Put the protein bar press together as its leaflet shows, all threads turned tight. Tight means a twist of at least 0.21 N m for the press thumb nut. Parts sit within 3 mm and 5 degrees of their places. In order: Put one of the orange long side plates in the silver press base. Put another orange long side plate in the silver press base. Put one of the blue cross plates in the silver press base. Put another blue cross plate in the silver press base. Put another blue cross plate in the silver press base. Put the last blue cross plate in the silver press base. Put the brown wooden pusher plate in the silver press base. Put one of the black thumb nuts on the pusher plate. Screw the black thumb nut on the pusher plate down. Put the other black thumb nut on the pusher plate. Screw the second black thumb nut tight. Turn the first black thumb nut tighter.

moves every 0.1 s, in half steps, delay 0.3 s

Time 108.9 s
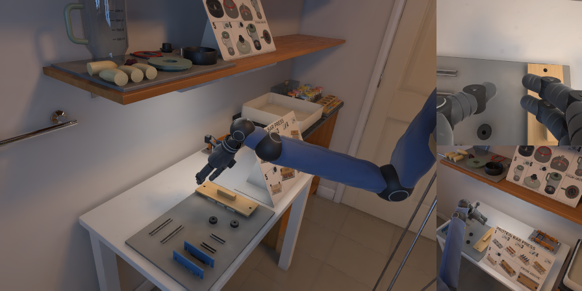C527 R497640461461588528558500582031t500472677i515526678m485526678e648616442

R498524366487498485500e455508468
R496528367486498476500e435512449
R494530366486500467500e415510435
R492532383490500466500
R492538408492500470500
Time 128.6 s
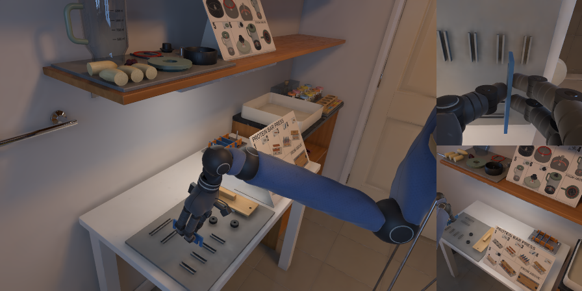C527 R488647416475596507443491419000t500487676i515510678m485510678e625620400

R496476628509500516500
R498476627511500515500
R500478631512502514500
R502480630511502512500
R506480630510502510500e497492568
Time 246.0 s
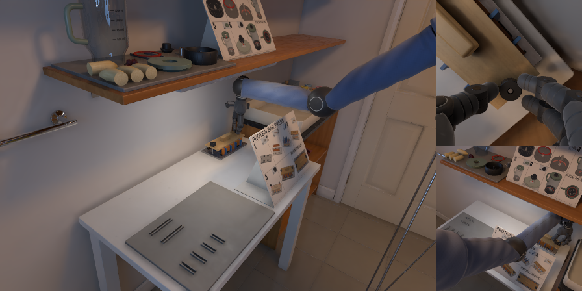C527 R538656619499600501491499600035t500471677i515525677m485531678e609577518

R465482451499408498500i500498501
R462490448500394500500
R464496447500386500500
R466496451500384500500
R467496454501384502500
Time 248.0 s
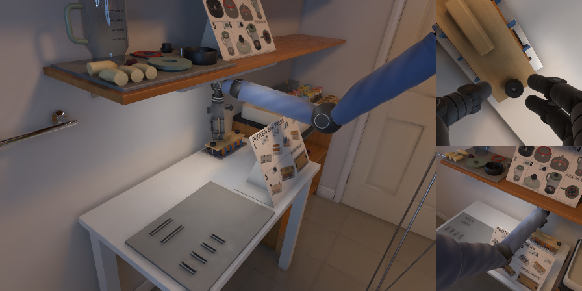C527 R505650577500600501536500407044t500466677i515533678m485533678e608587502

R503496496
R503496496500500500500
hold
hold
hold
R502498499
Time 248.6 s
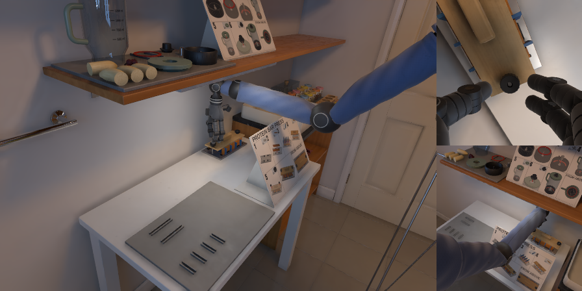C527 R504651576500600500540500409044t500466677i515533678m485533678e608587502

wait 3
R500504496t500502500i500498500m500498500
R498516497501500502500t500506499i500495499m500494499
R499522498t500503499i500498499m500497499
R502522499t500507498i500494498m500494498
R503520498t500499500i500500501m500501500
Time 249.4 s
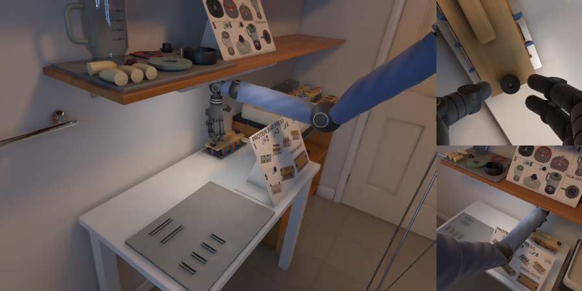C527 R504652576500600500540500409043t500467677i515532678m485532678e608587502

R503516498t500498501i500501501m500501501
R501506497
hold
hold
hold
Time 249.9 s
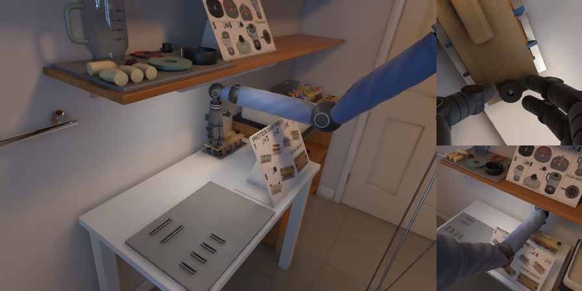C527 R504658577500600500540500409037t500470676i515529678m485529678e609587504

R501494497t500508500i500493501m500491500
R501490497t500512500i500489500m500487500
R501490497t500512500i500488500
R503492498500506500500t500503499i500497499m500497499
R503494498500544500500t500506497i500496498m500495497
R503494498500588500500t500511495i500493497m500491496
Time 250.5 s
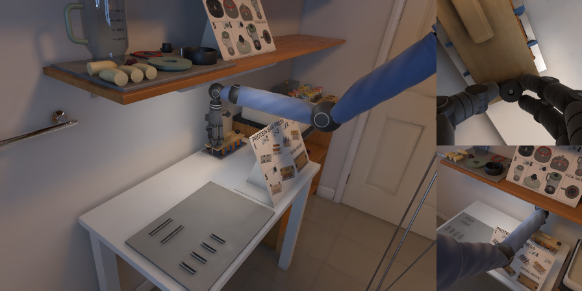C527 R503657576500600500540500409021t500478677i515521678m485521679e609587504

R503494498500610500500t500512495i500493497
R503494496500614500500t500512496i500492498m500490497
R503492496500614500500i500492497
R504492495500614500500
R503494496500614500500
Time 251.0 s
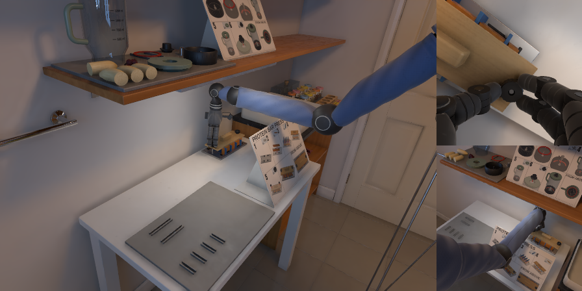C527 R504657577500600499469499405019t500479676i515520678m485520678e610589500

R503494496502612499500
R503494496502612499500
R503494496500614500500e472480499
R501494497500614500500
R500494496499614498500
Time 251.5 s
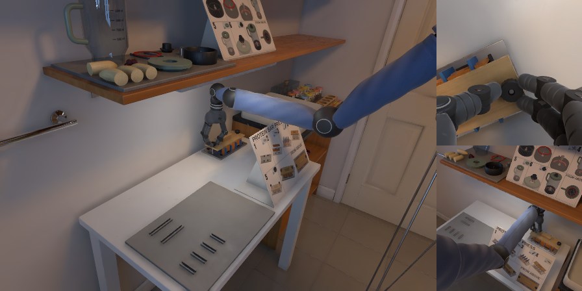C527 R504658576499600500403499477019t500479676i515520678m485520678e609589497

R500494496499612498500
R501494497501612497500
R499494498501614497500e445456501
R499494498500606500500
R501492497500568500500
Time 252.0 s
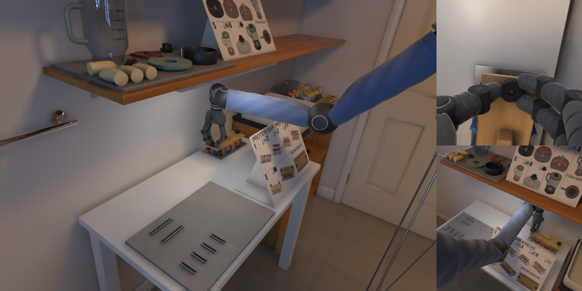C527 R504658575499600500430500572019t500479676i515520678m485520678e601585497

hold
R502494499501504497500
hold
hold
R502492499t500509497i500494499m500494498
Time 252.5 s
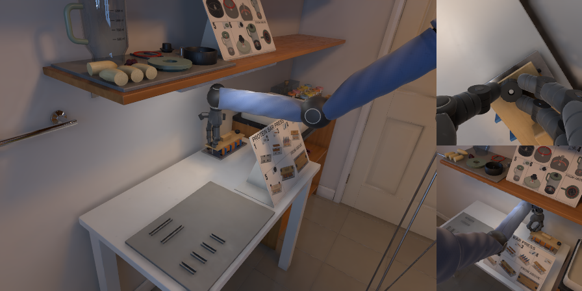C527 R504658575499600500475500597019t500478676i515520677m485519678e595580496

R503490501500490500500t500503499i500498499m500498499
R504490500500450500500t500499500i500501500m500501500
R504490500503408501500t500498500i500502500m500502500
R505492502503384501500t500497500i500503500m500504500
R504494500500378500500t500496500i500504500m500505500
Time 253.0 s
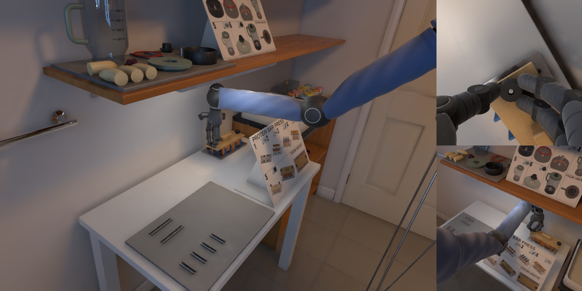C527 R504657575500600500461500592021t500477677i515521678m485520678e597581497

R503498498500376500500t500493500i500508500m500508500
R502498499499376503500t500495500
R502498499499378503500i500504500
R501496502501378502500
R502496499501378502500
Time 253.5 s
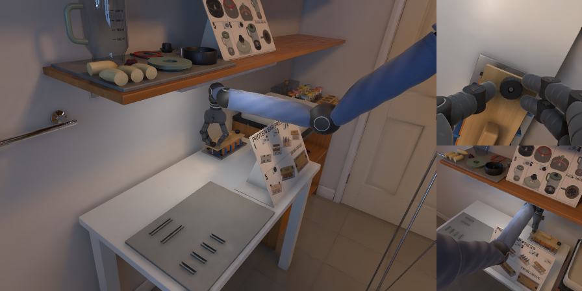C527 R504657576501600501402500521034t500471677i515527678m485527678e605587498

R502498499500378500500
R499498498500378500500
R499496498500380500500
R501496497498380501500e492488514
R501496497498380501500
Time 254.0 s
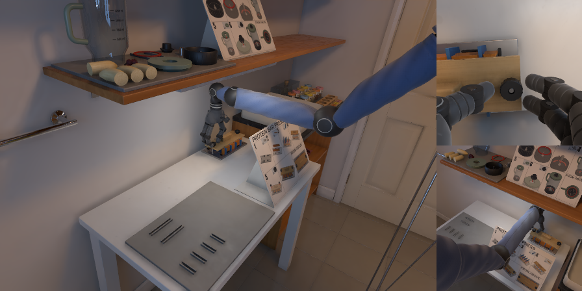C527 R504657577500600501447501415038t500469677i515530678m485529678e610589500

R498496497500380500500
R499494498500388500500
R501496497500428500500
R502496499498472501500
hold
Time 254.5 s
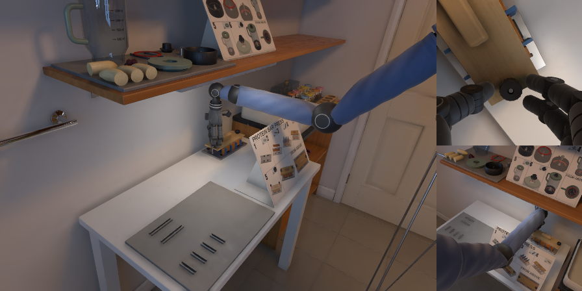C527 R503657576500600501549501413038t500469677i515530678m485529678e609586504

R501494497
hold
hold
R503498498t500509500i500492500m500492500
R503500498t500513500i500488500m500488500
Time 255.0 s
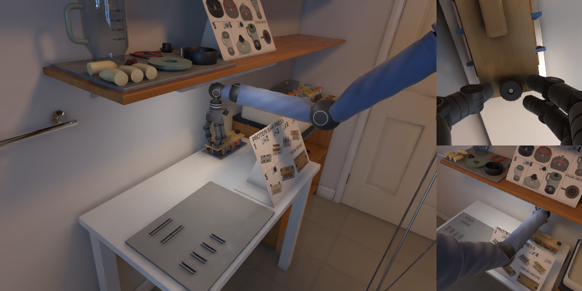C527 R503657576500600500560500420038t500469677i515530678m485529678e608585505

Rt500513500i500488500m500488500
R501498497500508500500t500502499i500499499m500499499
R501498497500544500500t500507496i500497498m500496498
R503498498500582500500t500514493i500491496m500490495
R503496498500604500500t500519491i500487495m500485494
R505496497500608500500t500518492
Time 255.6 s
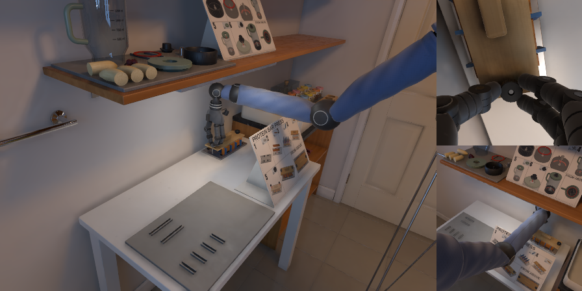C527 R503657577500600500555500417021t500478677i515521678m485522678e609586504

R505494497500610500500t500519492i500487495
R504494495500610500500t500518493
R504494495502610499500
R504494495502608499500
R503494496502610499500
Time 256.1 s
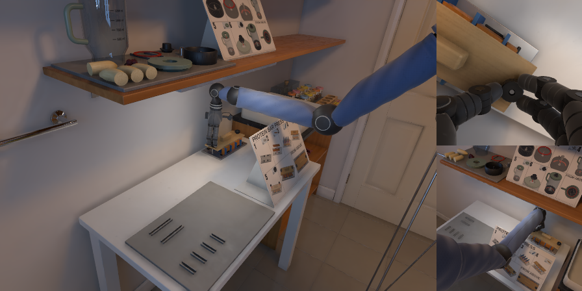C527 R504658577499600499466499406018t500480675i515520677m485520677e610589499

R503494496500610500500
R503494496500610500500e474482498
R503494496500610500500
R500494496500610500500
R500494500501602497500i500489496m500484495
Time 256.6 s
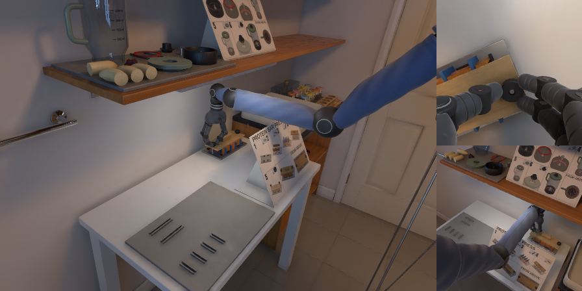C527 R504658576499600500403499475018t500480676i515520677m485520677e608589497

R500494504501566497500i500492498
R504494507502528499500i500495499m500479494
hold
hold
R505492509t500513495i500497499m500483495
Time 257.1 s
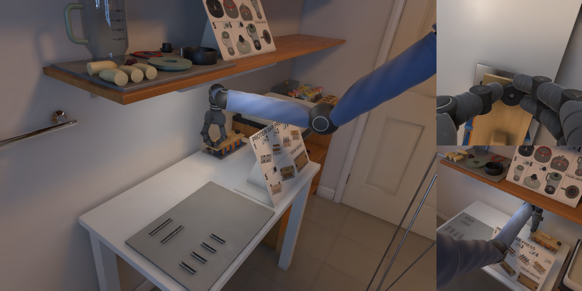C527 R504658574499600500413500549015t500481675i515513676m485524678e604586496

Rt500505498i500499499m500494498
R505490509t500499500i500501500m500501500
R507488508t500498500i500502500m500502500
Rt500497500i500504500m500503500
R506486506t500497500i500503500m500504500
R505474504t500487500i500516500m500511500
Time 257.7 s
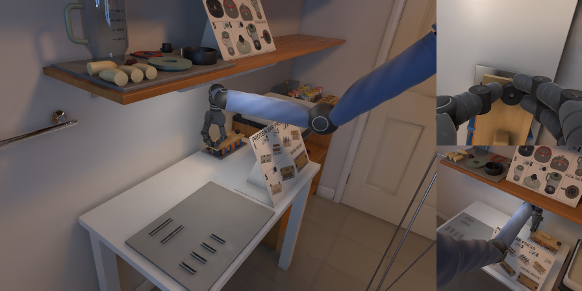C527 R504658574499600500413499550018t500480676i515514677m485525678e604586496

R503460501t500482501i500524500m500516500
R494448485502500503500i500524500m500511500
R484442463505500509500t500491500i500512500
R467454433510500517500i500502501
R455472411512500525500
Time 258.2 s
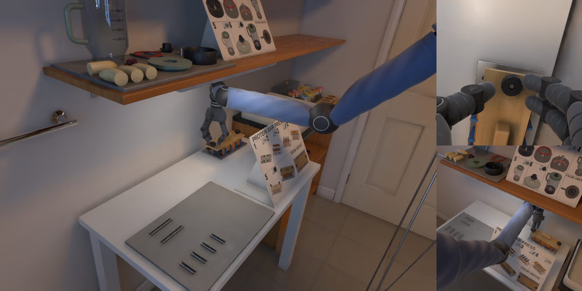C527 R504652575499600500414499551050t500464677i515535678m485538679e606587498

R449490396513500527500i500498500
R448496398513500527500e495532384
R456498412511500524500e491522393
R465498430510500517500
R477498455506500510500
